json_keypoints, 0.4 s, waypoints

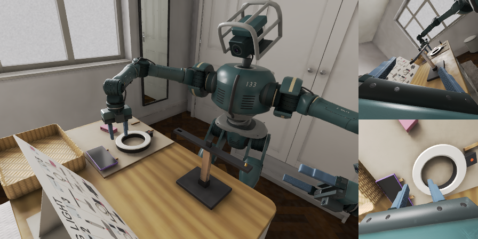R 519 -349 874, 0 0 -100, -91 41 0, 48. L 483 300 965, 10 -98 15, -59 -18 -79, 110. Base. Camera 1015 248 1334, -76 -46 -45, -54 84 4
{"right": {"points": [519.3, -349.0, 994.4, 550.5, -362.9, 874.4, 488.3, -334.5, 874.4]}, "left": {"points": [471.5, 418.0, 946.9, 444.8, 288.3, 914.2, 520.9, 311.8, 1016.8]}, "base": [0.0, 0.0, 0.000]}

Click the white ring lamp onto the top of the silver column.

{"right": {"points": [519.5, -350.3, 943.3, 550.8, -364.7, 823.4, 488.8, -335.8, 823.3]}, "left": {"points": [471.3, 418.6, 946.5, 444.6, 288.8, 913.8, 520.8, 312.4, 1016.5]}, "base": [0.2, 0.0, 0.000]}
